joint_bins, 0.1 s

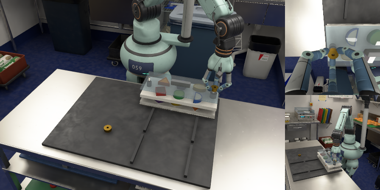R joints -46 35 87 -4 56 169, 387 401 120, 0 -1 -100, -51 -86 1, 23, tips 0 -18 146, 18 10 146, -17 10 146. Torso joints 314. Base. Camera 1255 361 711, -76 -23 -61, -29 96 0

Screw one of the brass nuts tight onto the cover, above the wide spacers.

128 128 128 128 128 119 17 128 124 129 133 130 130 124 131 130 128 128 128 128
